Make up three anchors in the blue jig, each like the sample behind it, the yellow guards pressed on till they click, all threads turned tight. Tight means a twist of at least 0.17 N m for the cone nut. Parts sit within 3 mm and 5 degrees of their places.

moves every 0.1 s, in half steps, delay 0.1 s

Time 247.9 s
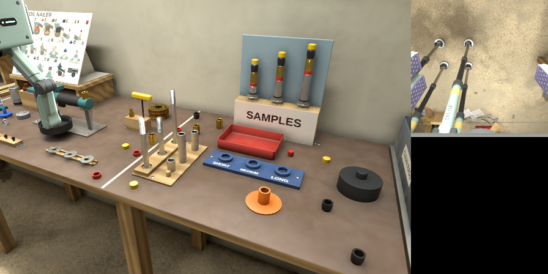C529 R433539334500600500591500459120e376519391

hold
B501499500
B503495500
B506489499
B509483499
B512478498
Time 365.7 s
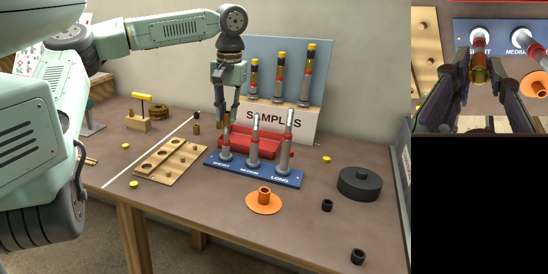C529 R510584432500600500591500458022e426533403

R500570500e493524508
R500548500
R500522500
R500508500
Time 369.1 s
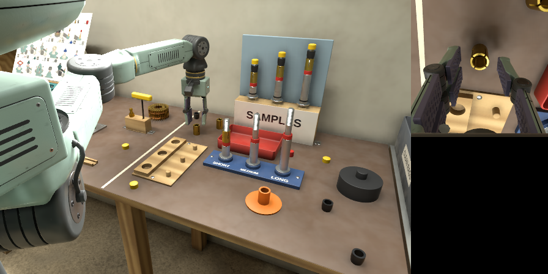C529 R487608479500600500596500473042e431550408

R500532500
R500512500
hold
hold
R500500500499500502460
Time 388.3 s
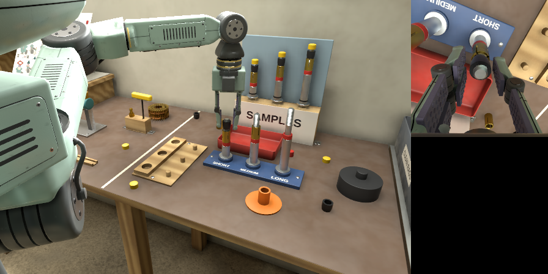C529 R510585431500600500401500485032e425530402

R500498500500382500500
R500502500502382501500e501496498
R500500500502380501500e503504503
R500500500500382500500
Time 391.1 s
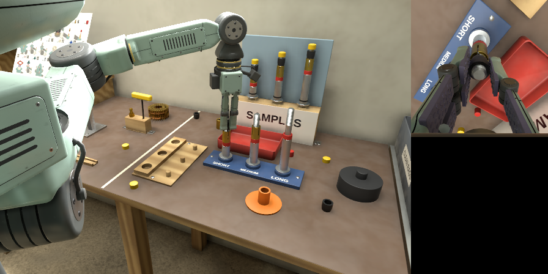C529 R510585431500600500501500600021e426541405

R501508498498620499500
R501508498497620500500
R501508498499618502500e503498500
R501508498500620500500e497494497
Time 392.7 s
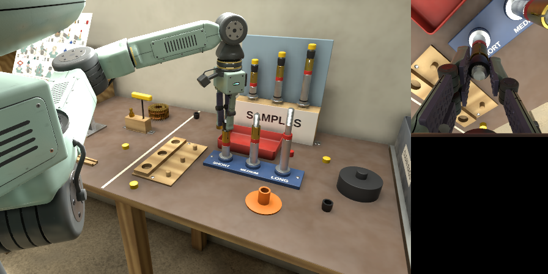C529 R510585431500600500539500408021e426544406

R500500500500476500500
R500498500498440499500
R498498499498406499500
R498500499500386500500
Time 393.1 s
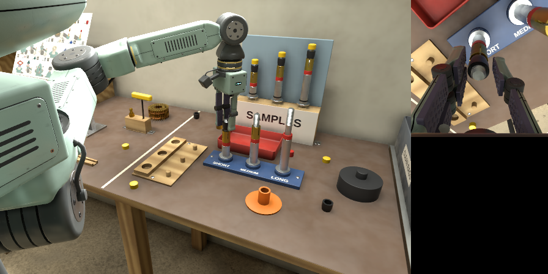C529 R511585431500600500563500423032e426543406

R500500500502382501500e494474492
R500500500502380501500
R500500500500382500500
R500500500500380500500
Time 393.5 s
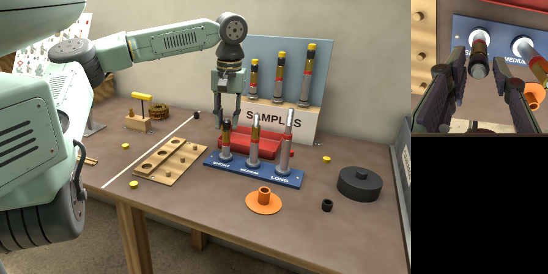C529 R511585431499600500600501494032e426538404

R500500500501380498500
R500500500501382498500
R500500500500382500500
R500498500500382500500
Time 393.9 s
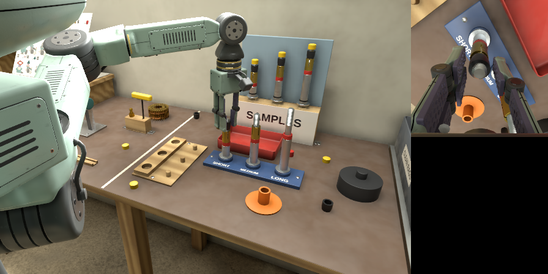C529 R510585431500600500570500571032e425533403

R500500500500384500500e500484494
R500500500500382500500e501496498
R500502500500382500500
R500500500500384500500e503496500
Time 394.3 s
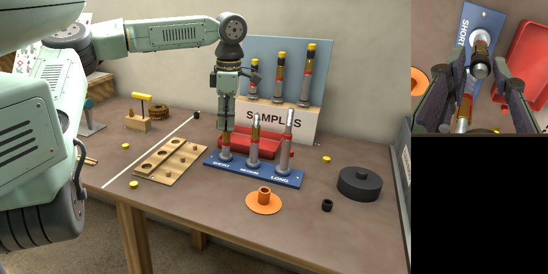C529 R510585431500600500495500600032e425530402

R500498500502384501500e502502501
R500500500500382500500
R500502500500382500500e499504502
R500498500500380500500e499502502
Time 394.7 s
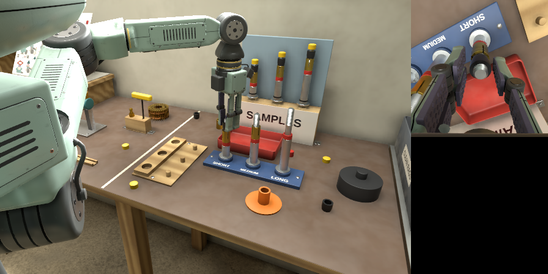C529 R510585431500600500423500564032e425530402

R500500500500382500500e502500501
R500500500502380501500e502502501
R500500500502380501500
R500500500500384500500e502502501
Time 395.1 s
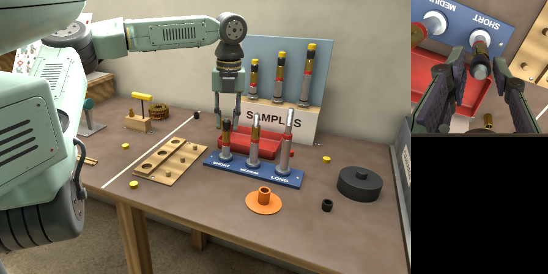C529 R510585431500600500401500485032e425530402

R500500500500382500500e497504500
R500500500500382500500
R500500500500382500500
R500500500500380500500
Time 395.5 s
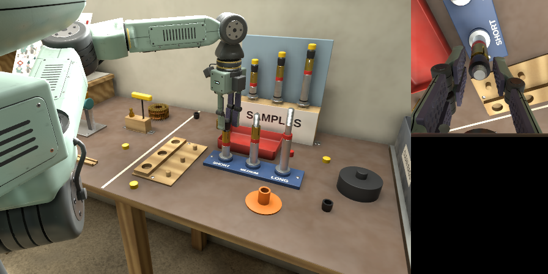C529 R510585431500600500444500417032e426528401

R500500500500390500500
R500500500500426500500
hold
hold
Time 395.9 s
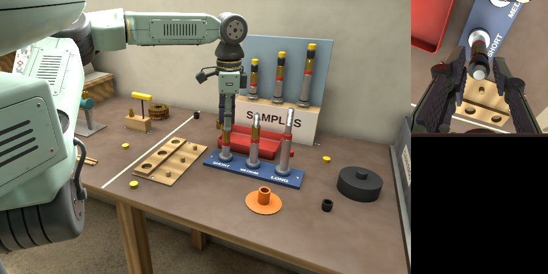C529 R511585431500600500504500400032e426524399

hold
R500500500500510500468
R500500500500524500500
R500500500500564500500e498526511
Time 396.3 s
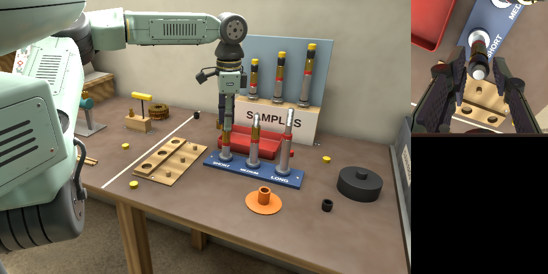C529 R510585431500600500500500400031e426524399

R500500500500602500500
R500502500500624500500
R500502500500624500500
R500504500500626500500
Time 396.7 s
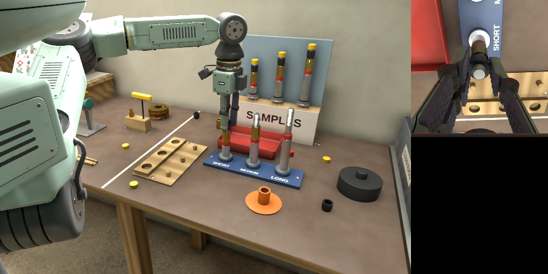C529 R510585431500600500436500423022e425531402

R502504501500628500500
R501504498498628499500
R501506498498628499500
R501506498498628499500
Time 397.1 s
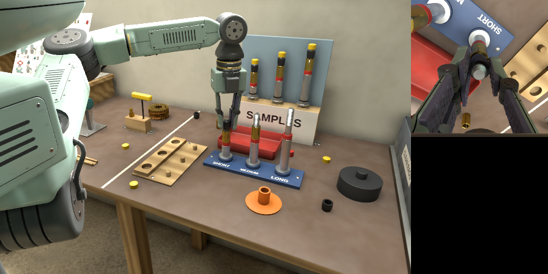C529 R510585431500600500400500502021e425536404

R503508500498628499500
R503508500498628499500
R501508498498628499500
R501508498498628499500
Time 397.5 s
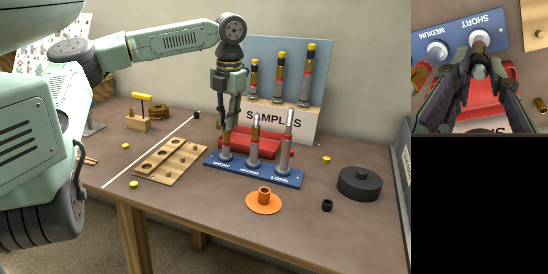C529 R510585431500600500439500579021e426541405

R501508498498628499500e502502501
R501508498497628500500
R501508498500626500500
R501508498498626499500e496500499
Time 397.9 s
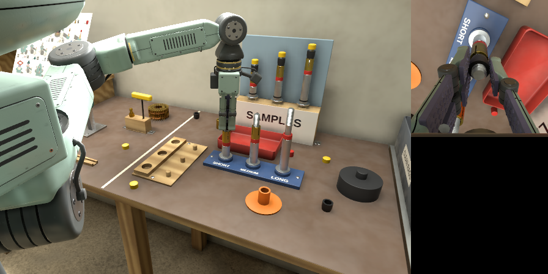C529 R510586431500600500525500597021e426542405

R500508500497626500500e501492498
R500508500499628502500e500502500
R500508500500630500500e502516504
R500508500498628499500e498496499
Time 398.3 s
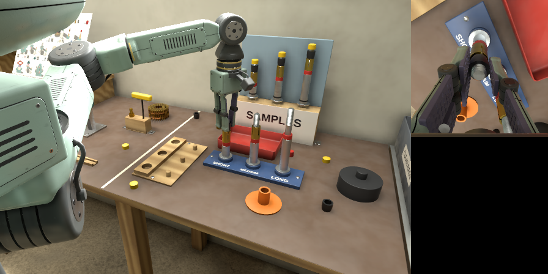C529 R510586431500600500591500541021e426542405

R500508500497626500500e498494499
R500508500500626500500
R501508498500628500500
R501508498498626499500
